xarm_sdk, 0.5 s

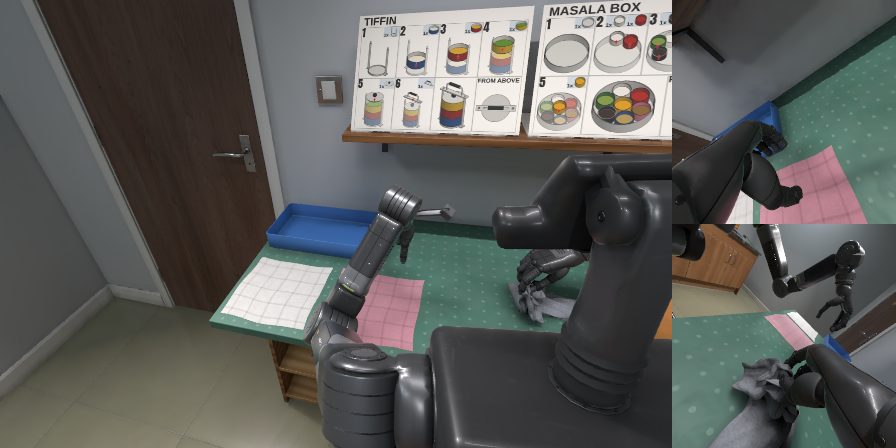R 506 -164 847, -3 28 -96, -16 95 28, 0, tips 23 64 114, 20 78 125, 4 42 123, -13 58 122, -28 60 109. L 550 158 932, 0 0 -100, -100 0 0, 60, tips 15 -9 124, 21 -84 126, 4 -84 125, -12 -85 122, -28 -87 109. Base. Camera -196 194 1509, 82 15 -55, 14 -99 -7
right.set_servo_cartesian([506.4, -164.2, 846.5, 163.6, 0.8, -170.5])
right.set_gripper_position(0)
right.move_thumb(23.4, 63.9, 114.5)
right.move_index(20.3, 77.9, 125.0)
right.move_middle(4.2, 42.0, 122.8)
right.move_ring(-12.5, 58.3, 121.6)
right.move_little(-27.6, 60.1, 109.3)
left.set_servo_cartesian([549.6, 158.3, 932.3, 180.0, 0.1, -90.1])
left.set_gripper_position(534)
left.move_thumb(15.0, -9.1, 124.4)
left.move_index(20.8, -84.4, 125.5)
left.move_middle(3.8, -84.4, 125.4)
left.move_ring(-12.2, -85.0, 121.9)
left.move_little(-28.1, -86.7, 109.3)
base.move(0.0, 0.0, 0.0)

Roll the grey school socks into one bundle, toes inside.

right.set_servo_cartesian([512.5, -206.2, 833.4, 151.8, 0.1, -187.2])
right.move_thumb(17.4, 64.2, 114.7)
right.move_index(20.9, 67.2, 123.2)
right.move_middle(4.6, 40.2, 121.7)
right.move_little(-27.3, 60.7, 109.3)
left.set_servo_cartesian([549.5, 157.9, 932.2, 180.0, 0.0, -90.1])
left.set_gripper_position(533)
left.move_thumb(15.0, -9.2, 124.4)
left.move_index(20.8, -84.6, 125.5)
left.move_middle(3.6, -83.9, 125.5)
left.move_little(-28.0, -86.8, 109.2)
base.move(0.1, -0.1, 0.0)
